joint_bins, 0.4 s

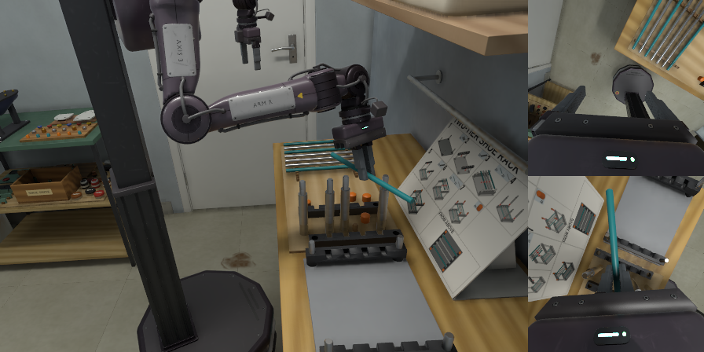R joints -14 17 12 108 -15 -92 92, 387 -415 201, 3 -34 -94, -100 -9 0, 11. L joints 105 61 -118 125 -74 -2 152, 372 244 334, 0 0 -100, 0 -100 0, 110. Torso joints 945. Base. Camera -86 -1015 634, 30 81 -49, 92 -39 -8

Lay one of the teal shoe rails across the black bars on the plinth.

137 128 159 100 146 129 131 17 128 128 128 128 128 128 128 255 128 128 128 128
